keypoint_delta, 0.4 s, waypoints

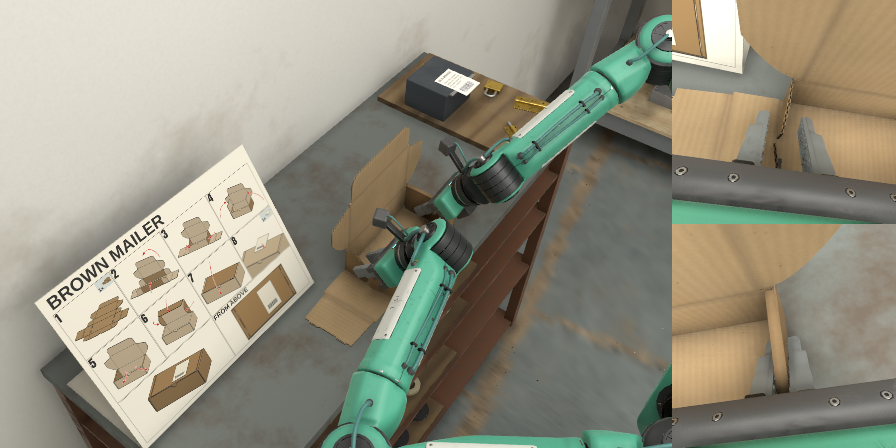R 181 1047 1010, -52 76 38, 58 0 81, 9. L 61 1014 835, -54 72 43, 60 -3 80, 30. Base. Camera 1891, 0 74 68, 100 0 0

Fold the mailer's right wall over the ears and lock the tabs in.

R500508500503497511493497496 L420450429591539473627548524 B500500500
